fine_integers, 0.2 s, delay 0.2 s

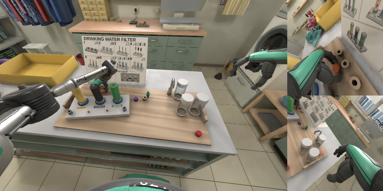R 472 -326 1122, 2 1 -100, 86 51 2, 68, tips 15 5 124, 24 89 125, 6 89 125, -10 40 66, -22 39 60. L 578 352 876, 0 1 -100, 0 -100 -1, 44, tips 15 -17 124, 24 -76 125, 6 -76 125, -10 -40 66, -21 -39 59. Base. Head 7 45. Camera 100 10 1390, 67 9 -74, 12 -99 -1
47209,-32605,112155,15580,27171,226,6837,1451,524,12403,2370,8865,12480,628,8858,12513,-1004,4043,6596,-2162,3869,5969,57824,35236,87636,-31357,54,33,4397,1522,-1730,12397,2382,-7607,12507,584,-7647,12535,-978,-4002,6567,-2145,-3865,5920,0,0,0,1245,7838

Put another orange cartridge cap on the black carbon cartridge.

47202,-32605,112161,15579,27170,228,6839,1457,536,12405,2372,8919,12501,622,8835,12518,-1009,4051,6519,-2137,3865,5975,57863,35258,87590,-31363,67,2,3587,1519,-2138,12397,2381,-7194,12507,596,-7146,12542,-980,-4001,6575,-2121,-3868,5928,-3,10,1,1251,7835
